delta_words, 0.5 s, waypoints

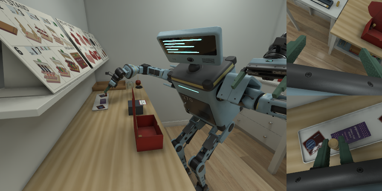R -335 356 1060, -66 75 -7, -12 -1 99, 18. L 375 140 417, -65 67 -35, -43 5 90, 110. Base. Camera 478, -1 35 93, 100 1 0

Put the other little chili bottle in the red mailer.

R right 150 up 17 near 130 ccw 1 close 2 L right 0 B500500500
